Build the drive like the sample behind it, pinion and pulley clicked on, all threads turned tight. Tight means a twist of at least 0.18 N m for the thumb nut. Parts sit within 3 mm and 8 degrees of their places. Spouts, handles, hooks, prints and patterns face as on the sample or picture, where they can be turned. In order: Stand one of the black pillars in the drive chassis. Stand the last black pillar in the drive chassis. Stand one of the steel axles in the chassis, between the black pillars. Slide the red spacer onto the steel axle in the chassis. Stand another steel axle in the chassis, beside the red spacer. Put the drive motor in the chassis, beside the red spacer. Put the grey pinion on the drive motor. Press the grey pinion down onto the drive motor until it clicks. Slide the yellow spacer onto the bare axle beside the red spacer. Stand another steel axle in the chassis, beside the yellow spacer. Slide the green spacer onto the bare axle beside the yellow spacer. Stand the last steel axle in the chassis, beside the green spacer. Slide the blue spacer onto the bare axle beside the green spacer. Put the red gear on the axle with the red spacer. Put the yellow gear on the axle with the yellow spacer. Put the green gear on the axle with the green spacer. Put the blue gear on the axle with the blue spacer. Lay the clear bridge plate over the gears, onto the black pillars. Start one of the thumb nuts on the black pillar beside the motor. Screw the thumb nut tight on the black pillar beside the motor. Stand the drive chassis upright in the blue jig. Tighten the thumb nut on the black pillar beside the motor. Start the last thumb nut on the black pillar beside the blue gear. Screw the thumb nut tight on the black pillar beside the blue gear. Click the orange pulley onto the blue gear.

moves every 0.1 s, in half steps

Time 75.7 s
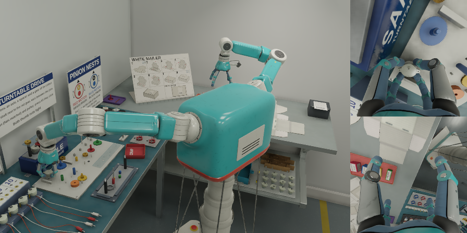C528 R571671689500600500429500430126t500427623i572500623m500572623r428500623e642634686 L371725539487599507557502582028t500521622i520500623m500480623r479500623e433639499

Lt500490495i484500492m500515492r517500492
L502494499i485500493m500514493
L502486499i486500494
L503474498
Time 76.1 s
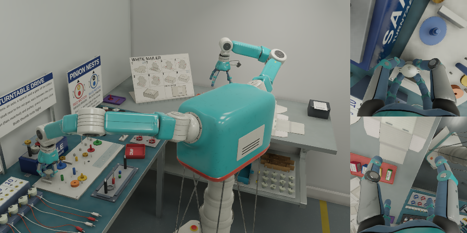C528 R571671689500600500429500430126t500427623i572500623m500572623r428500623e642634686 L371724539487599507556502582027t500521622i519500622m500481622r479500622e433639498

L523460494500504500500
L546454490500510500500
L571460483502514499500
L590472479502518499500
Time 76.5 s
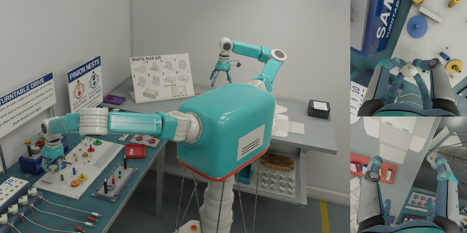C528 R571671689500600500429500430126t500427623i572500623m500572623r428500623e642634686 L380716537487599508562502579027t500521622i519500622m500481622r479500622e438634489

L599478478500520500500
L601480477500520500500
L601482477501520497500
L599484478501522497500i486501494m499513494r517501492
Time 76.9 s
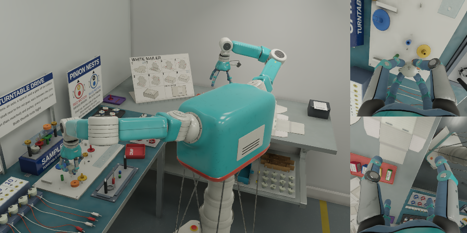C528 R571671689500600500429500430126t500427623i572500623m500572623r428500623e642634686 L401712532488599510572502569027t500521622i519500622m500481622r479500622e449633473

L599484478499522498500i486501494m499513494r517501492e559512438
L599482478500522500500i486501494m499513494r517501492
L600482480502522499500t500489495i484501493m499515493r518501491
L599484478501520497500t500490496i486501494m499513494r517501492
